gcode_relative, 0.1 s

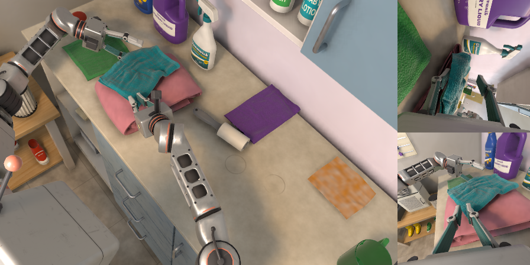R 658 357 106, 20 88 -43, 98 -22 0, 15. L 792 539 90, 59 -76 -28, 17 -21 96, 76. Camera 275 -238 1050, 41 34 -85, 73 -68 8

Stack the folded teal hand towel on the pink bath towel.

T2 G91 G1 X0.6 Y0.6 Z4.3
